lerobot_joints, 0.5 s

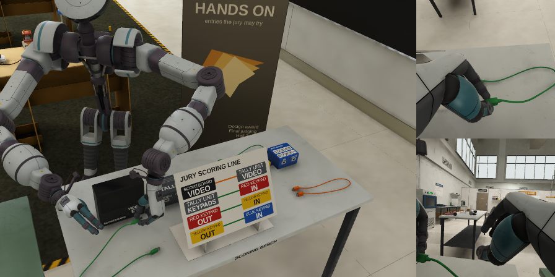R joints 74 14 -82 70 -40 -3 136, 831 264 186, 21 77 -61, 72 29 62, 31, tips 21 32 153, 30 83 155, 6 84 154. L joints 105 61 -113 90 84 -54 92, 739 399 145, -3 -54 -84, -58 -67 46, 0, tips 22 -43 153, 25 -71 155, 9 -56 79. Torso joints 556. Base. Camera 1729 682 1268, -81 -3 -58, -9 99 6
{"right_j1.pos": 74.0, "right_j2.pos": 14.2, "right_j3.pos": -82.1, "right_j4.pos": 70.2, "right_j5.pos": -40.2, "right_j6.pos": -3.3, "right_j7.pos": 136.4, "right_grip.pos": 26, "right_thumb_x.pos": 21.2, "right_thumb_y.pos": 32.3, "right_thumb_z.pos": 153.3, "right_index_x.pos": 29.7, "right_index_y.pos": 83.1, "right_index_z.pos": 154.6, "right_middle_x.pos": 5.9, "right_middle_y.pos": 83.6, "right_middle_z.pos": 154.4, "left_j1.pos": 105.0, "left_j2.pos": 61.1, "left_j3.pos": -113.4, "left_j4.pos": 89.8, "left_j5.pos": 83.9, "left_j6.pos": -54.2, "left_j7.pos": 91.6, "left_grip.pos": 0, "left_thumb_x.pos": 21.9, "left_thumb_y.pos": -42.6, "left_thumb_z.pos": 152.8, "left_index_x.pos": 24.8, "left_index_y.pos": -70.6, "left_index_z.pos": 154.7, "left_middle_x.pos": 8.9, "left_middle_y.pos": -55.5, "left_middle_z.pos": 78.8, "t1.pos": 556.2, "forward.pos": 0.0, "left.pos": 0.0, "turn_left.pos": 0.0}

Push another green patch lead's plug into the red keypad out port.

{"right_j1.pos": 81.5, "right_j2.pos": 12.6, "right_j3.pos": -92.6, "right_j4.pos": 73.9, "right_j5.pos": -33.5, "right_j6.pos": -14.2, "right_j7.pos": 135.8, "right_grip.pos": 26, "right_thumb_x.pos": 21.4, "right_thumb_y.pos": 32.0, "right_thumb_z.pos": 153.4, "right_index_x.pos": 29.7, "right_index_y.pos": 83.7, "right_index_z.pos": 154.7, "right_middle_x.pos": 5.5, "right_middle_y.pos": 84.2, "right_middle_z.pos": 154.3, "left_j1.pos": 104.4, "left_j2.pos": 50.4, "left_j3.pos": -109.1, "left_j4.pos": 70.1, "left_j5.pos": 103.7, "left_j6.pos": -68.3, "left_j7.pos": 78.7, "left_grip.pos": 0, "left_thumb_x.pos": 22.9, "left_thumb_y.pos": -46.6, "left_thumb_z.pos": 151.8, "left_index_x.pos": 24.8, "left_index_y.pos": -66.6, "left_index_z.pos": 153.7, "left_middle_x.pos": 8.9, "left_middle_y.pos": -55.6, "left_middle_z.pos": 80.0, "t1.pos": 555.7, "forward.pos": 0.1, "left.pos": 0.0, "turn_left.pos": 0.0}
